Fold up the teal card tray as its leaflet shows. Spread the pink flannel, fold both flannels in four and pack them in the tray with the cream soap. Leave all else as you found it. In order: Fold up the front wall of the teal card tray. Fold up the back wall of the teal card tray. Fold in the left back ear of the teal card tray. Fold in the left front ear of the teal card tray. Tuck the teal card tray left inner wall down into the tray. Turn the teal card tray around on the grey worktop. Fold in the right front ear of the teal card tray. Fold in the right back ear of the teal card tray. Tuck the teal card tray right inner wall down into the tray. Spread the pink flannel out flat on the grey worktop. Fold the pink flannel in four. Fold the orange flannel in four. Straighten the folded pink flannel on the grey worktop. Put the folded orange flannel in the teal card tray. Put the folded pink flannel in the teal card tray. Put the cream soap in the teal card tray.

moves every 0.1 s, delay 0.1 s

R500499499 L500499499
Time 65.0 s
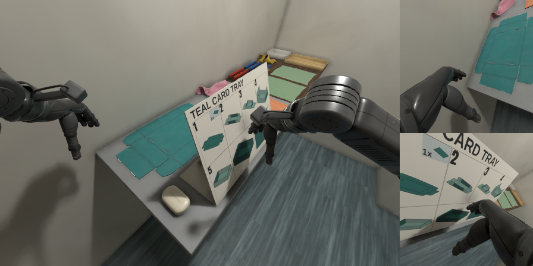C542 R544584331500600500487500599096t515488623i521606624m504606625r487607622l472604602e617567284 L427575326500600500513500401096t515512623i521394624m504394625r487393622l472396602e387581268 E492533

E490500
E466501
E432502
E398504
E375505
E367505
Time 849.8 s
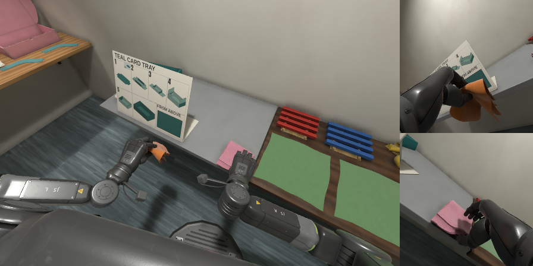C553 R536647322517591539537458583054t514513625i521581625m504581626r487582622l473584610e591621249 L454633333524571566476571434004t514465625i521446627m503446627r487452622l472451610e372573273 E514552

R501499500498500501500
hold
hold
R499503499499500501500t501497500i500502500m500502500r500502500l500502500
R496507499
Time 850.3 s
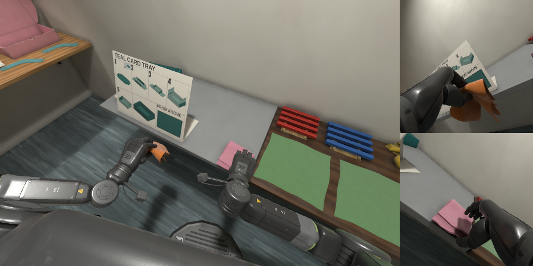C553 R535647321516592536537461584062t514509625i521586625m504586626r487586622l473588609e590621249 L454633333524571566476571434004t514465625i521446627m503446627r487452622l472451610e372573273 E514552

R495510499t500496500i500504500m500504500r500504500
R495510499i499502500m500502500r500502500
R496510499t500497500i499503500m500503500r500503500l500502499
R496509500501500499500i500501500
R497509501503500499500e496502501
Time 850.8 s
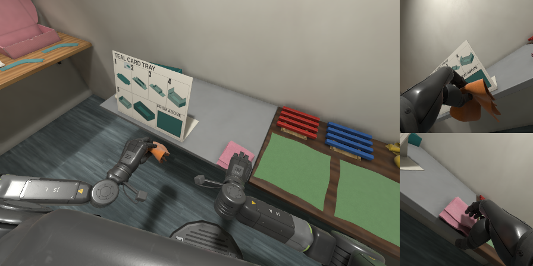C553 R533651321515592535537462585071t515504625i521590626m504590626r487591622l473591608e588622249 L454633333524571566476571434004t514465625i521446627m503446627r487452622l472451610e372573273 E514552

R497510502504500498500m500500499r501500500l500499501e497502501
R498511502505500498500r500499500e496502500
R498510502505500498500l500500501
R498508502506500498500t500504500i500498500m500499500r500494500l500499500
R498506502506500498500t500501500m500498501r500499500
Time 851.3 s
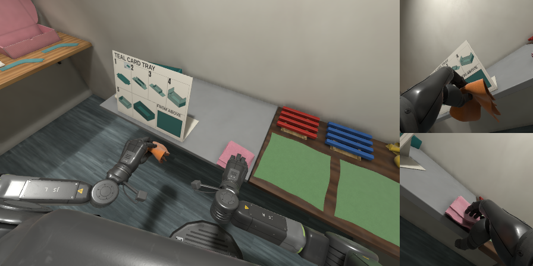C553 R531656322519589542536454581072t515503625i521590626m504590625r487590622l473591609e586623248 L454633333524571566476571434004t514465625i521446627m503446627r487452622l472451610e372573273 E514552

R498504501505500498500t500504500r500495500l500497500
R500503500505500498500t500511500i500494500m500496500r500496500l499498500
R501502500505500497500t500502500i500499500m500499500r500498500l499501499
R501502499506500497500t500510500i500494500m500496500r500496500l499500499
R501502499507500497500t500498500i500498500m500498500r500501500l499505499
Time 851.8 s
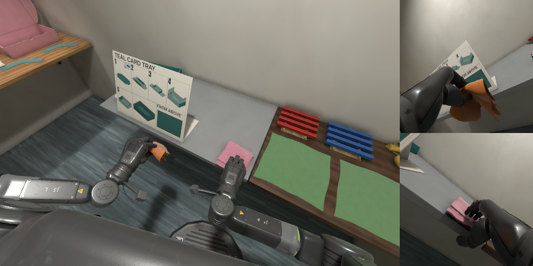C553 R531658322523583550534445576061t515511625i521587625m504587625r488585622l473583611e585624248 L454633333524571566476571434004t514465625i521446627m503446627r487452622l472451610e372573273 E514552

R501502498508500497500t500505500i500497500r500497500l499501498
R501502498508500497500t501514498i500491500m500495500r500496500l499499498
R500501498508500497500t500500499i500495500r500497500l500501499
R500501499507500497500t500504499i500495500r500495500l500497500
R500502498506500497500t499494501m500498500r500498500l500498500
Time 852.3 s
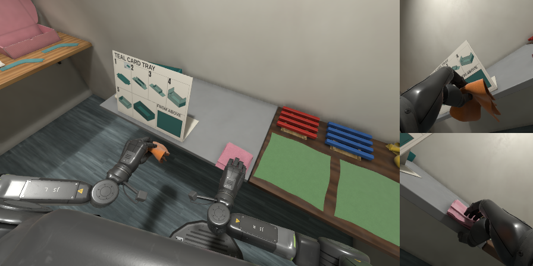C553 R531658322527575561530433568047t516519624i521581626m504582625r488581622l473584609e583625246 L454633333524571566476571434004t514465625i521446627m503446627r487452622l472451610e372573273 E514552

R500501498506500497500t500501501i500499500m500499500r500495500l500494500
R500500498505500498500t500507500i500496500m500498500
R500499498503500499500t500501500i500495500m500495500r500497500
R500498498502500499500t500502500i500495500m500495500r500496500l500497500e499499503
R500498498i500494500m500495500
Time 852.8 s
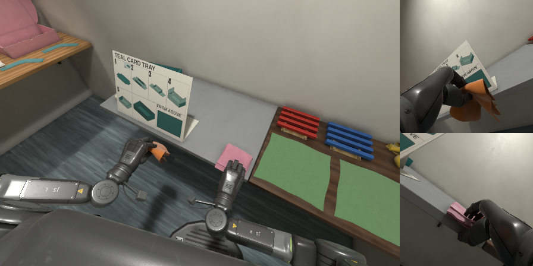C553 R530658321529568567528427563042t515521624i521578626m504579625r488577622l473578609e582626245 L454633333524571566476571434004t514465625i521446627m503446627r487452622l472451610e372573273 E514552

R500498499501500500500t500501500i500498500m500499500r500496500l500497500
Rt500510498i500494499m500497499r500496500l500496500
R501499499t500501500i500498500m500497500r500499500l500499500
R501499500t500504499i500496499m500498499r500496500l500496500
Rt500495501i499500500m500498500r500501500l500502500
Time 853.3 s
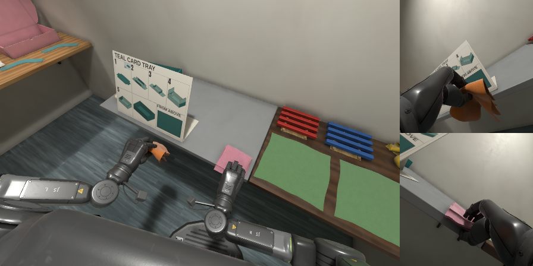C553 R530657320530567568527426562034t515525624i521573626m504574625r488572622l473574609e582626246 L454633333524571566476571434004t514465625i521446627m503446627r487452622l472451610e372573273 E514552

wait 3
R501499500t500501500m501500500r500497500l500496500
R500498499501500499500t500508499i500496500m500498500r500495500l500495500
R500498498t500503500i501498500r500497500l500499500
R500498498502500499500t500505500i501495500m500495500r500495500l500496500
R500498498i500494500m500495500
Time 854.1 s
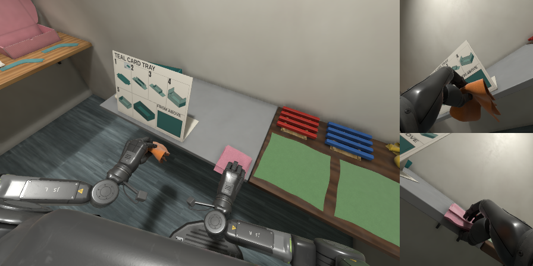C553 R530657320530567568527425561031t515526624i521571626m504572625r488570622l473572609e582626246 L454633333524571566476571434004t514465625i521446627m503446627r487452622l472451610e372573273 E514552

R500498498502500500500t500504500m500495500r500494500l500495500
R499498498502500500500t500504500i500494500m500495500l500496500
R500498498502500499500t500504500i500494500m500495500r500495499l500495500
R500498498502500499500t500504500m500495500
R501499498502500499500t500502499i500497499m500499499r500497500l500496500
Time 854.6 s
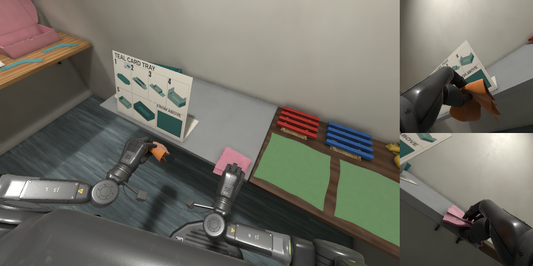C553 R529656319531564570526423558020t515530624i521564626m504566625r488563622l473566609e581626245 L454633333524571566476571434004t514465625i521446627m503446627r487452622l472451610e372573273 E514552

R500499499502500499500t501515495i500490497m500496498r500495500l500495500
Rt502525490i499485494m500493497r500495500l500495500
Rt503525490i499485495m500492498
Rt503524489i499484494m500493498
Rt503525488i499483494m501493498
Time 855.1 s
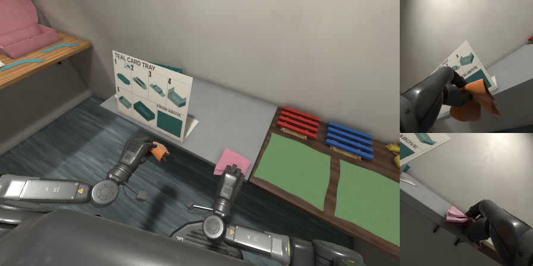C553 R529655318532562572525421557006t516539622i521560625m504561624r487558622l473559609e581626245 L454633333524571566476571434004t514465625i521446627m503446627r487452622l472451610e372573273 E514552

Rt503526487i499481493m501492497r500498500l499499500
Rt503526487
Rt504527487i500480492m500491497r500497500l500498500
hold
Rt504528486i499479492r500497499
Rm501491496l500499500
Rl500499500
Rt503529486m501490496r500497499
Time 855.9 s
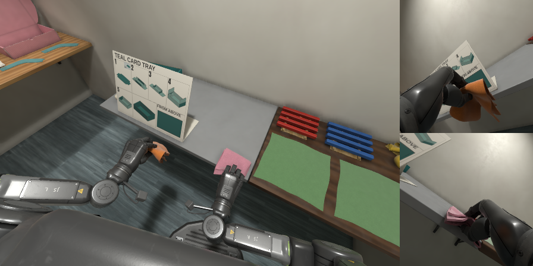C553 R529655318532562572525421557005t516540622i521560626m504560625r487556622l473556609e581626245 L454633333524571566476571434004t514465625i521446627m503446627r487452622l472451610e372573273 E514552

Ri499479491l500499500
hold
Ri499478491l500499500
Rt503529485
Rr501497500
hold
R502499501 L503498501
R502495501 L507497501
R503489503499500501500 L513494501500501500500
R503483504r500498499 L518493502
R503480504499500501500 L520491502500502500500
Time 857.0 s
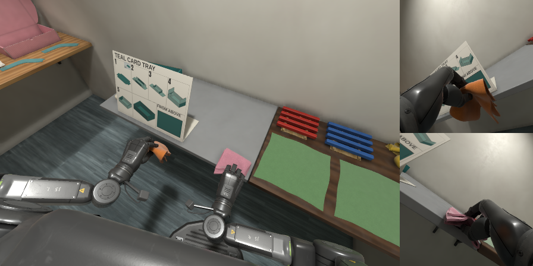C553 R530653319532562572525422557005t516540623i522560626m505560625r487554623l473555609e582626245 L456633333525571566476571434004t514465625i521446627m503446627r487452622l472451610e372575274 E514552

R504479504 L522491502
R504478504499500500500e507495507 L522490501500502500500
R505478504499500500500m500489496l500499500e507495508 L522491501500502500500
R505478503499500501500e507495507 L521491501500502500500
R507479502499500501500t503530485i498478491 L522490502
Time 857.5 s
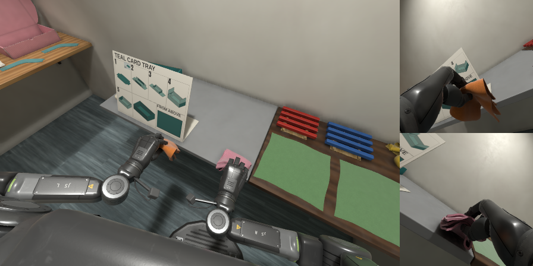C553 R531643320531564571525423558005t516540623i522560626m505560625r487553622l473554609e585624248 L466628334527571566473571434004t514465625i521446627m503446627r487452622l472451610e375580276 E514552

R509479501r500499500 L521490502500502500500e509511509
R513479500499499500500i497478491m500489495 L522491502e509511510
R516478498t502531484i495478491r500498500 L522491501500502500500
R519478496 L522491501500502500500
R521478495500499501500l500499500 L522491501500502500500
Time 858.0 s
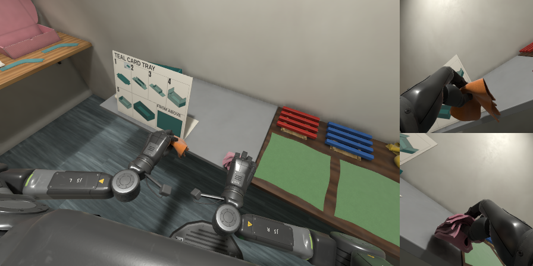C553 R535633320530565570525424560004t516540623i521560626m504558626r487552622l473554609e591621248 L476624335529571565472571435004t515465625i521446627m503446627r487452622l472451610e379587280 E514552

R524479494499499501500i500477490 L522491501500502500500
R526478493e527486494 L522490501
R528478491e528484493 L522490502500502500500
R526480492499500500500t501532484i490481492 L520491502
R522484493 L515493501
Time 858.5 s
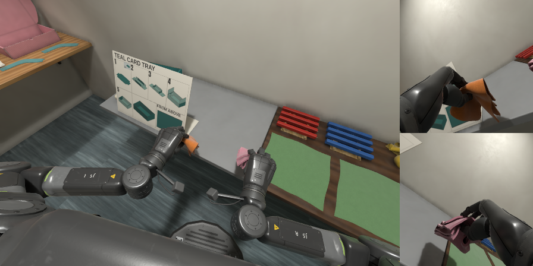C553 R546623317529566569525425561002t518540623i531556625m504558625r487551622l473553609e602615245 L486620335531571564470571436004t515465625i521446627m503446627r487452622l472451610e385593284 E514552

R514490496i490481492 L510496500500501500500
Ri494478491m501489495r500499499l500499500
R501499500t505531484i496477490
R500500500500500500500
Rr500499500
